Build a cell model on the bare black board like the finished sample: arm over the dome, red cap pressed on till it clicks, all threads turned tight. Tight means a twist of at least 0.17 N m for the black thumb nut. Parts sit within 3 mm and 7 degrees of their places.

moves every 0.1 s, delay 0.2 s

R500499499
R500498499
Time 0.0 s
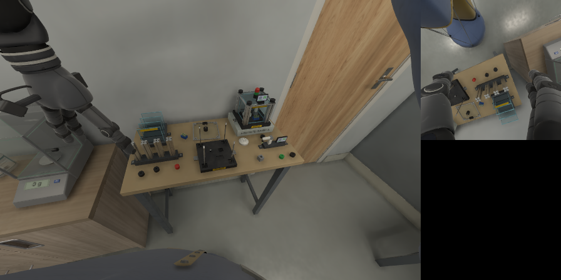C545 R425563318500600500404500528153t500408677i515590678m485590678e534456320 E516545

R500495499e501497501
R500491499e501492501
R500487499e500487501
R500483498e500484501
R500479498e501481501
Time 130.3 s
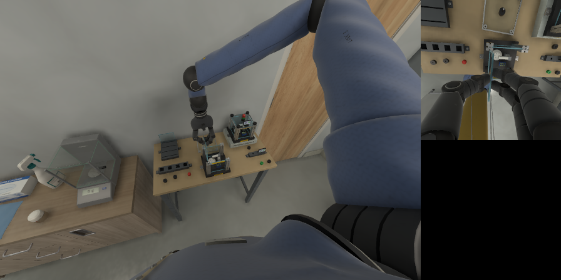C548 R490648384508600495597494525000t500489676i515509677m485508678e577509381 E486548

R499505500499498500500
R499506500
R499505500
R499502501
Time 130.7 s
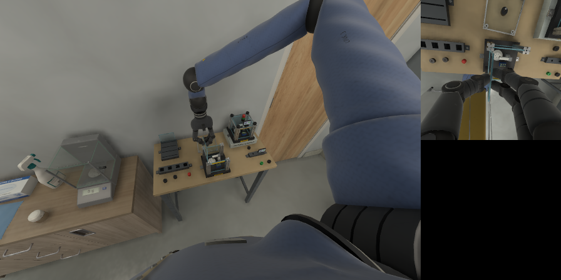C548 R490650385508599493596494528000t500489676i515509677m485508678e576510382 E486548

R500501498503500500500
R501502494505500501500
R501502491506500502500
R501501491506500502500
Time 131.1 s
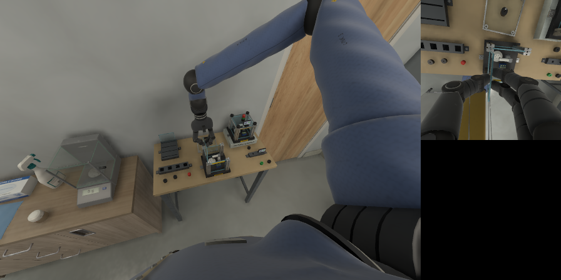C548 R490652384508600497596494527000t500489676i515509677m485508678e576510382 E486548

hold
hold
hold
hold
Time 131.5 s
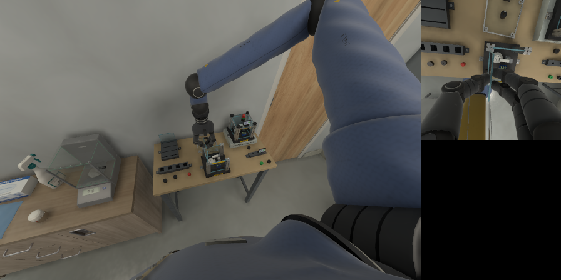C548 R490652383506600502596494527000t500489676i515509677m485508678e577510382 E486548

R499506498
R499515498
R499524499
R499530499e495523507
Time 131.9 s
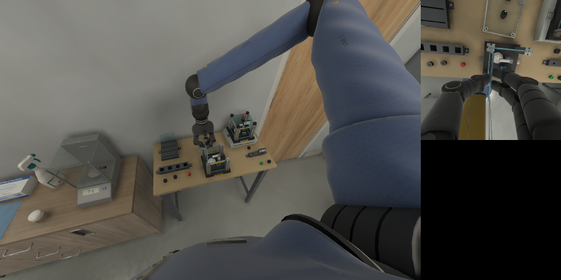C548 R490656383506600502596494527000t500489676i515509677m485508678e576513383 E486548

R500534498e496529507
R500535498e504542508
R500531498e507541507
R500526499
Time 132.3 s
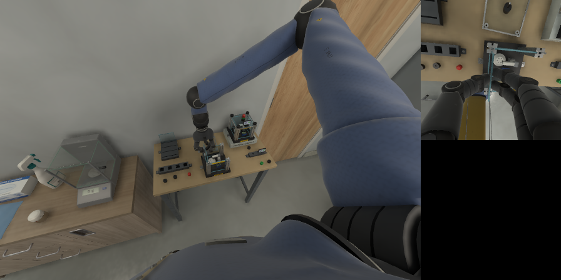C548 R490670383506600501596494527000t500489676i515509677m485508678e575525386 E486548

R499518499
R499511498
R499503498
hold
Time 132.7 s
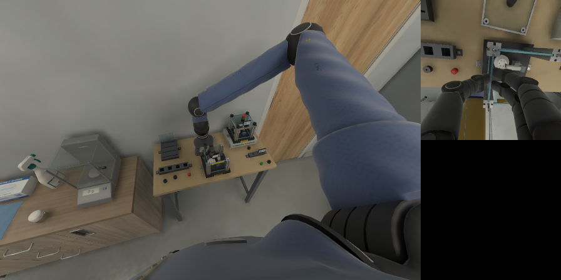C548 R490679383506600501596494527000t500489676i515509677m485508678e574534387 E486548

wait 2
Rt500509496i500493497m500492497
Rt500501500i500499500m500499500
Rt500499500i500501500m500501500
R499497499t500497500i500503500m500503500
R500488499t500496500i500504500m500504500
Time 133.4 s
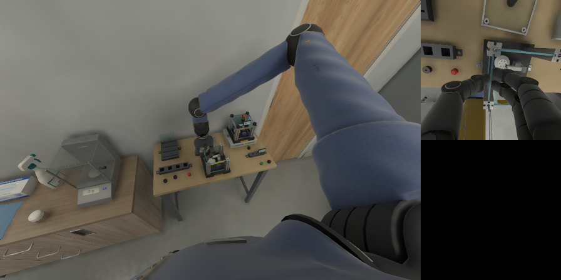C548 R490679383506600502596494527000t500488676i515510678m485509678e575534387 E486548

R498477499500502500500t500495500i500505500m500507500
R493469502501512500500
R486470507502523500500i500503500
R480475512502534501500e494493499
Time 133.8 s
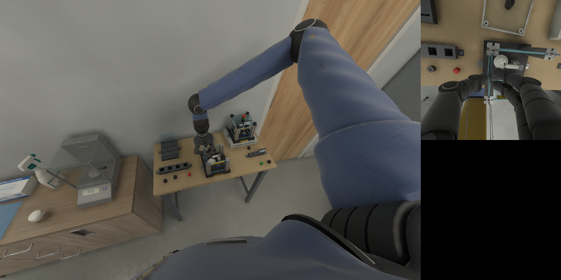C548 R489672383506600502598494520011t500482676i515515678m485516678e576530386 E486548

R476483515503542502500
R474488515503546503500
R475491516503546504500
R475493515502546504500e493511503
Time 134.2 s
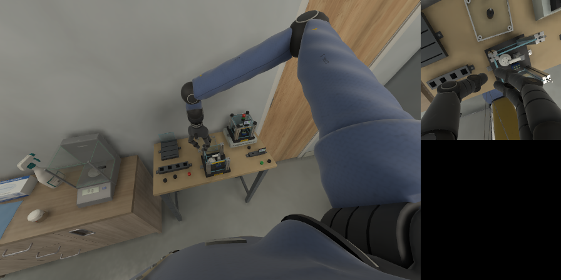C548 R480662390504600502593498463013t500482676i515517678m485517678e573528387 E486548

R475494515502545504500
R474495515503545505500
R475496515503546506500
R475496515503546507500e495515502
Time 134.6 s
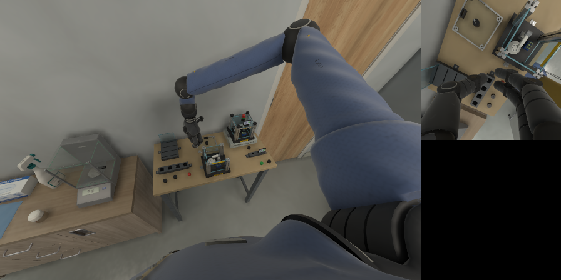C548 R470661397499600504550504413013t500482676i515517678m485517678e570533388 E486548

R475497515502545507500
R475498515502545508500
R475499514502545508500
R475499514502545508500e490517502
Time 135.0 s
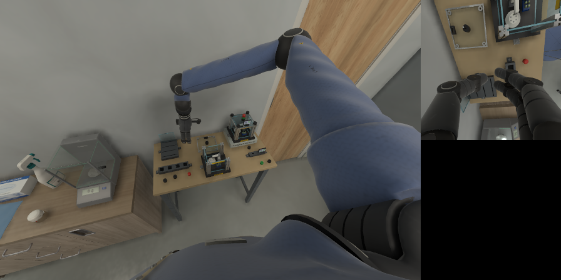C548 R459659404493599509484508402013t500482676i515517678m485517678e567539389 E486548

R474500515502545509500e488518502
R474500515502546510500
R475501514501545511500
R474502514501545512500
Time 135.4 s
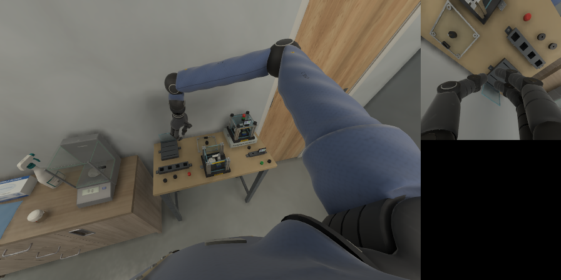C548 R449660411489598517426503433013t500482676i515517678m485517678e562547390 E486548

R475502515501545512500e483519500
R475503515501545512500e481517500
R474503514501544512500e478520499
R474505514501544513500e480522499
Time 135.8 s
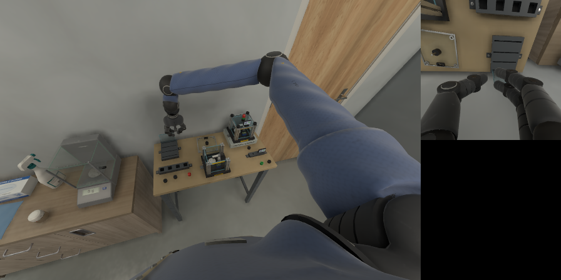C548 R438662418486596525401488492013t500482676i515517678m485517678e555555390 E486548

R474505515501544514500
R475508514500544514500
R473507515500544515500
R474512515500544515500e471527494
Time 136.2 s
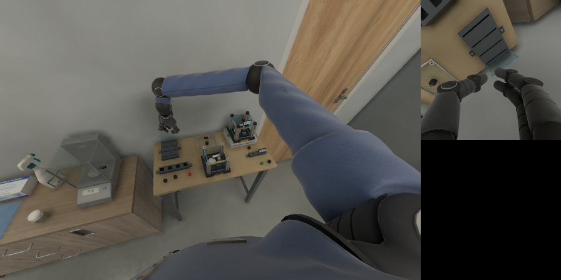C548 R428664425487593533421470553013t500482676i515517678m485517678e545564389 E486548

R475516514501542515500e471527493
R480520510501532512500e477526493
R488521506501519508500e486523494
R495513502501509504500e494512497
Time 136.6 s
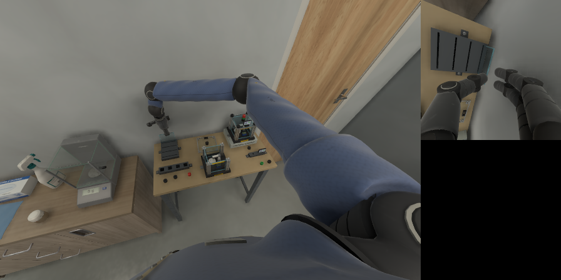C548 R418671432489592539469460586013t500482676i515517678m485517678e534575387 E486548

Re498505499
hold
hold
hold
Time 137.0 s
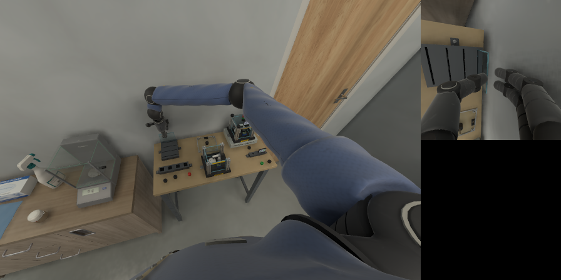C548 R417674433489591540478458588013t500482676i515517678m485517678e533577386 E486548

hold
hold
R499508500
R500517501500500499500
R500519501
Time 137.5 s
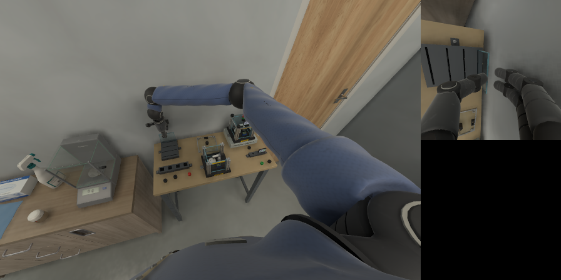C548 R417675433489591540478458588013t500482676i515517678m485517678e532578386 E486548

R499513500
R499507498
hold
hold
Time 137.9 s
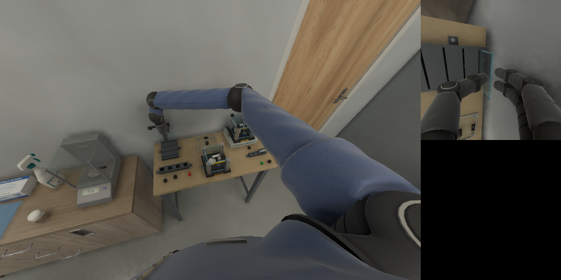C548 R417682434490591540477459588013t500482676i515517678m485517678e531582385 E486548

R500499499t500503500i500496500m500495499
R499500499t500504500m500494499
Rt500504500i500495500m500494500
Rt500504500i500495500m500496500
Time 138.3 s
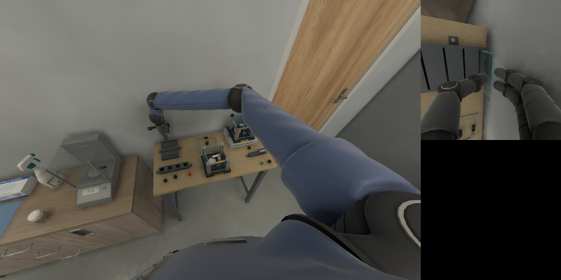C548 R417682434490591540477459588008t500484676i515514678m485514678e531582385 E486548

Rt500504500i500495500m500496500
Rt500499500i500495500m500498500
Rt500503498i500497498m500497498
R500497499t500511495i500493496m500492496
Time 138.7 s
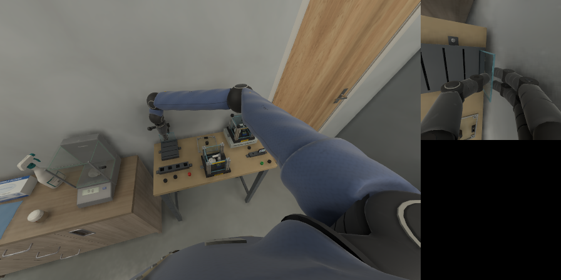C548 R417682434490591540477459588002t500486677i515510679m485511678e531582385 E486548

R503488498500499500500t500519491i500489494m500487494
R507477495501497499500t500519491i500488494
R519468490501492498500m500487495e524481507
R531464485501487497500t500517492i500487495e540476509
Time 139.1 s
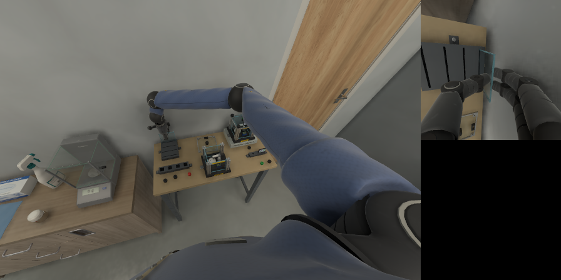C548 R419678433490591540476458588000t500488676i515509677m485509677e534580385 E486548

R540464482501483496500i500489496m500488495
R544468480501482495500
R545471480500481495500e551471503
R545473480500481495500e552459502
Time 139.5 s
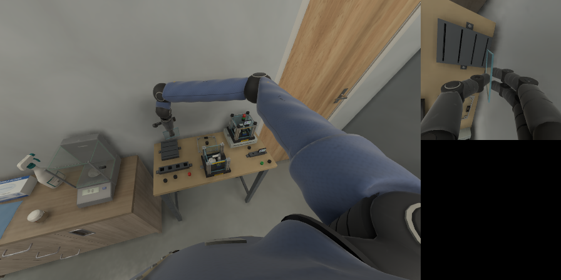C548 R434664426485590540455458579000t500488676i515508677m485508677e553570389 E486548

R546473479499480494500e553464499
R547475478499480494500e552477494
R548476479499480493500e553481493
R548477479498480493500
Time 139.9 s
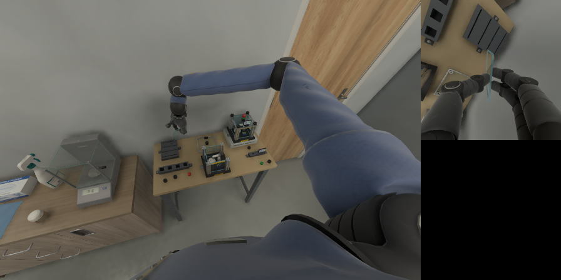C548 R453653417481591536432461562000t500488676i515508677m485508677e575556388 E486548

R548477479498479493500
R548479478498479493500
R548480478497480493500
R549481478497480493500e546483482
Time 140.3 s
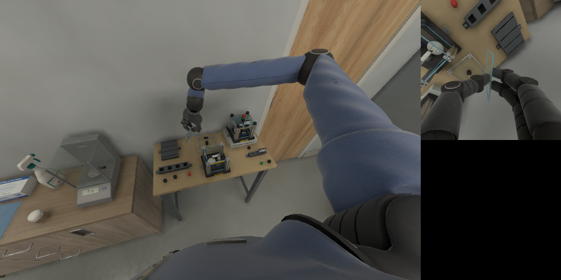C548 R473645409480593529413469539000t500488676i515508677m485508677e596549383 E486548

R549483478497479492500
R549483478497479492500
R549486478496479492500
R550489478495479492500e538488478
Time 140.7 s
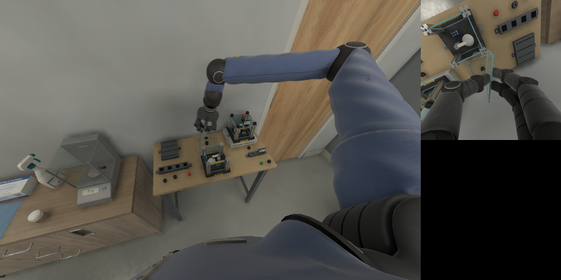C548 R494638400482596521403479512000t500488676i515508677m485508677e615543375 E486548

R550495478495480491500e532476479
R547501479496481491500e525465480
R535512483496485493500e517468485
R521522489497491496500e509486492
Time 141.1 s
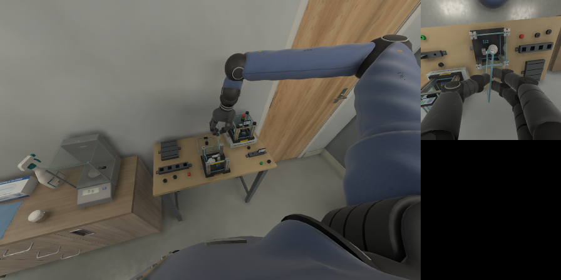C548 R515637390489599512402491484000t500488676i515508677m485508677e628533366 E486548

R510525495498496498500e504503498
R503522498
R500512499500500499500
hold
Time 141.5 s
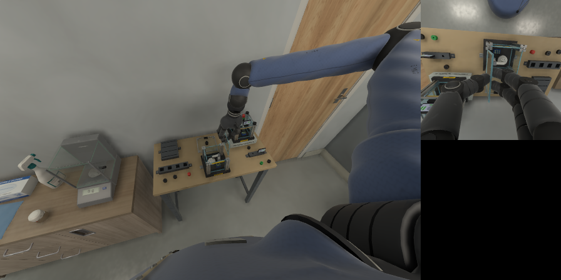C548 R521647388491599508403493476000t500488676i515508677m485508677e630531365 E486548

hold
hold
hold
hold
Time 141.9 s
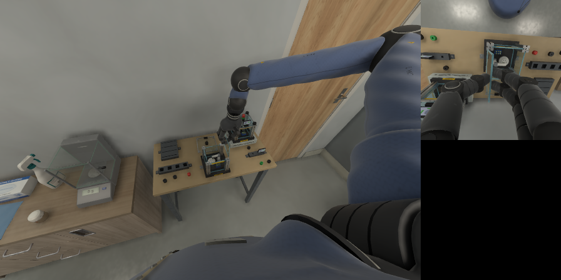C548 R521648388492599508403494476000t500488676i515508677m485508677e629532365 E486548

hold
hold
R500500498500499502500
R500501498501499504500
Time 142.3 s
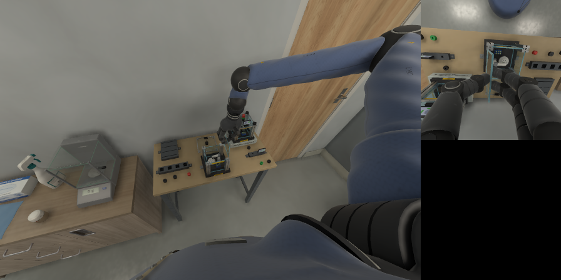C548 R521648388492599508403494476000t500488676i515508677m485508677e629532365 E486548

R500502498501499505500
R500502498501499505500
R499504499500499503500
R499506498
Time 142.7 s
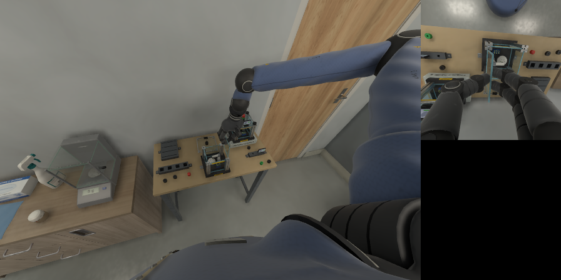C548 R521649388485599509404488474000t500488676i515508677m485508677e634535362 E486548

R498505497
R499502497
R499501499498500500500
R498502502495500499500
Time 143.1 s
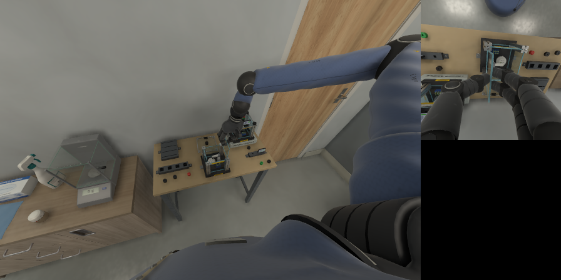C548 R521651387485598508404487474000t500488676i515508677m485508677e635536362 E486548

R497502505494500499500
R497501505495500499500
R499500503497500499500t500518491m500489495
hold
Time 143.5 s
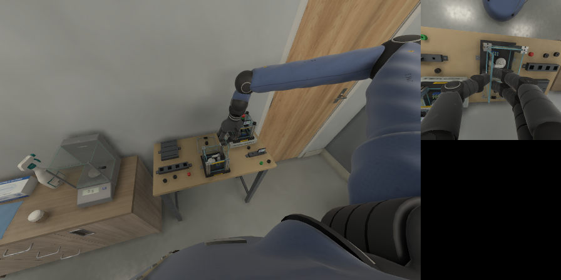C548 R520653389486599501404486475000t500488676i515508677m485508677e632537364 E486548

hold
hold
hold
hold
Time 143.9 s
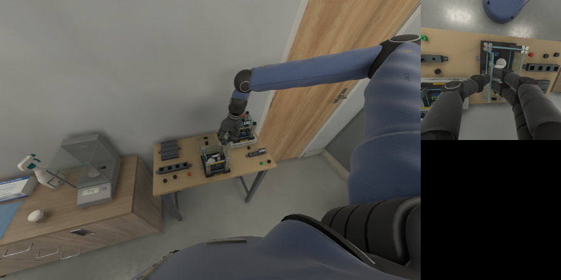C548 R520653390486599500404486475000t500488676i515508677m485508677e632537364 E486548

hold
hold
R499499499
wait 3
R499506499
R499515499e500507501
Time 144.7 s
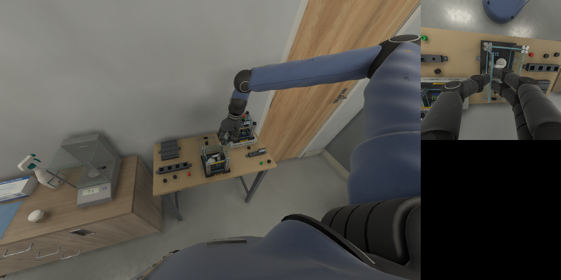C548 R520653390486599500404486475000t500488676i515508677m485508677e632537364 E486548

R499524498e497510503
R499529499
R500534499
R500536498
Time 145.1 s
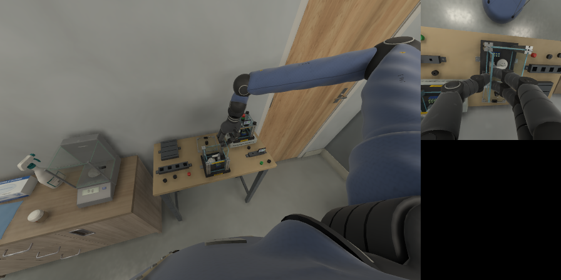C548 R520661390486599500404487474000t500488676i515508677m485508677e630541366 E486548

R499531498
R499525499
R499517499e498510501
R499510498e500505502
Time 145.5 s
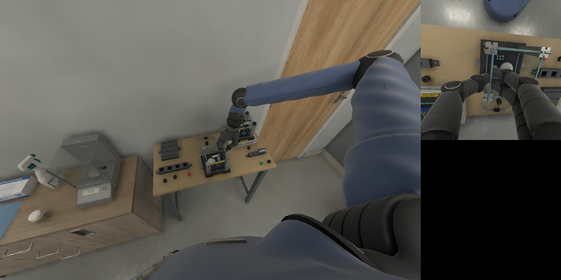C548 R520676390486599499404487475000t500488676i515508677m485508677e628549367 E486548

R499503499
hold
hold
Rt500509496i500495498m500495498
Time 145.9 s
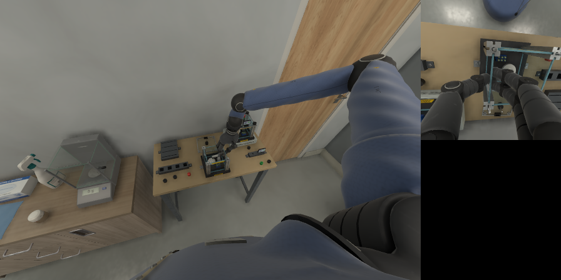C548 R520679390486599500404486475000t500488676i515508677m485508677e628550368 E486548

Rt500499500i500499500m500499500
Rt500498500i500501500m500501500
R499498499t500498500i500503500m500503500
R499489499t500497500i500504500m500504500
R497477501t500492500i500509500m500510500
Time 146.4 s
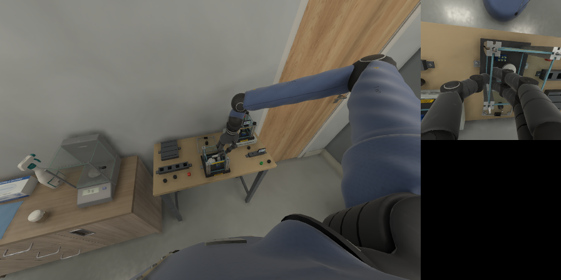C548 R520680390486599500404486475001t500486676i515510677m485509677e628550368 E486548

R492469509500500499500t500484501i500517501m500518501
R486469517t500482501i500520501m500521501
R478475529500500498500i500516501e473483515
R473486537t500493500
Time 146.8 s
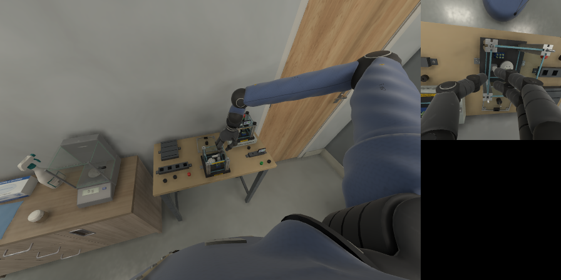C548 R518670393486599500404487475026t500474677i515522678m485523678e626545369 E486548

R470497540500500497500
R472506539
R472512539500500498500e457505519
R473517537500500498500
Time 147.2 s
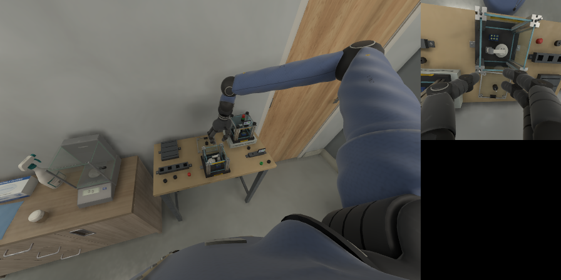C548 R507667408489599499404490475048t500464677i515534678m485534678e610543377 E486548

R474522534501499498500
R476527531
R480534527502500499500
R485537521
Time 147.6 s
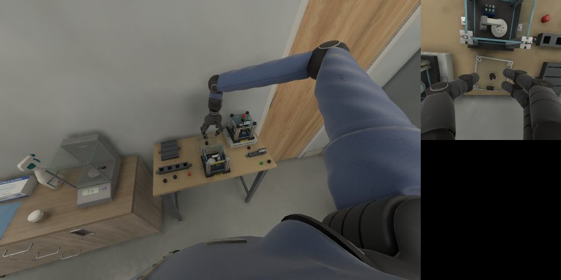C548 R497675424492600498404492474048t500464677i515534678m485534678e592547384 E486548

R491533513501500499500e476520505
R496525505
R498513500
hold
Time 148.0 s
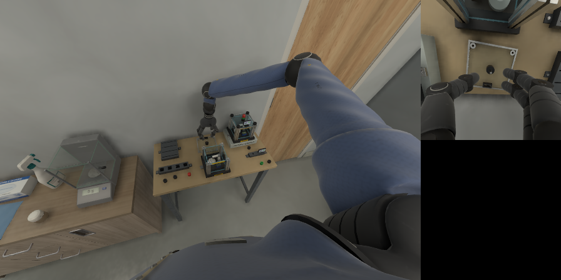C548 R491689433493600498404493474048t500464677i515534678m485534678e582555386 E486548

R500498499
hold
hold
hold
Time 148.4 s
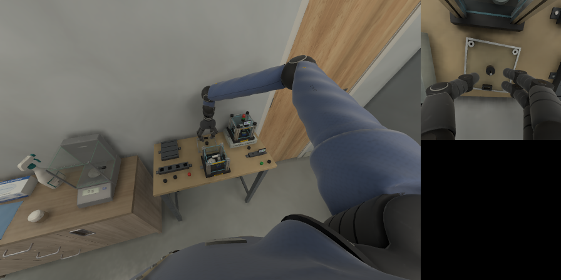C548 R491692433493600498404493474048t500464677i515534678m485534678e582556387 E486548

R499516499501500500500t500505500i500495500m500495500
R499532499
R500533498t500505500i500495500m500495500
R499520499t500505500i500495500m500495500
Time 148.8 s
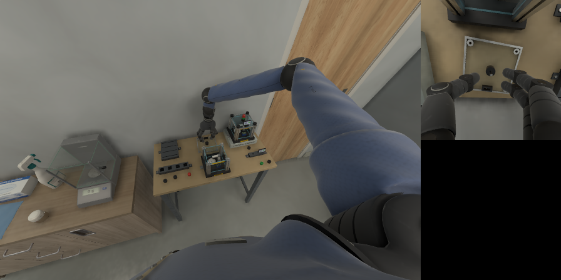C548 R491699433493600499404493474041t500468677i515531678m485531678e580561387 E486548

R499508498t500505500i500495500m500495500
Rt500505500i500495500m500495500
R499499498t500505500i500495500m500495500
Rt500505500i500495500m500495500
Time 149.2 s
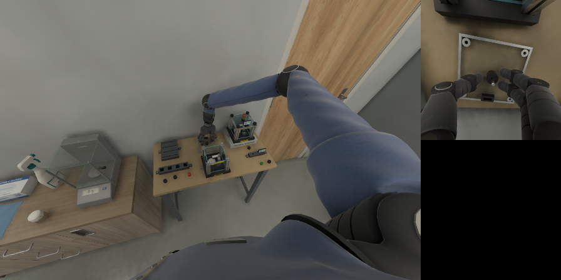C548 R491704433493600499404493474030t500474677i515525678m485525678e579565386 E486548

R499499499t500505500i500495500m500495500
Rt500505500i500495500m500495500
Rt500505500i500495500m500495500
Rt500499500i500499500m500495500
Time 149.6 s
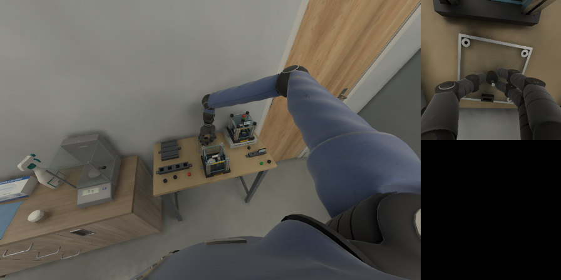C548 R491704433493600499404493474019t500479677i515520678m485519678e579565386 E486548

Rt500505499i500496499m500497499
Rt500514494i500489496m500491496
Rt500523490i500483493m500485493
R499497499t500525488i500481492m500482492
R499488499t500524489e501494500
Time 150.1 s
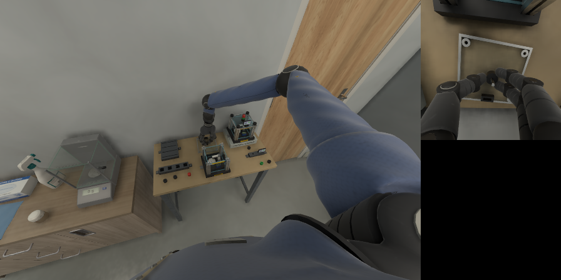C548 R491705433493600499404493474014t500481676i515518678m485517678e579565386 E486548

R500476499m500483493e502485501
R500462499
R500451498
R500445498
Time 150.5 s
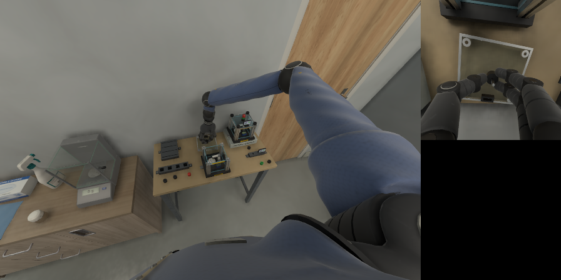C548 R491696432493600500404493474013t500482676i515518678m485517678e581559386 E486548

R500445497500497500500
R501447492500486500500e506466497
R503450486499474499500e505461497
R505458481499464499500e503466497
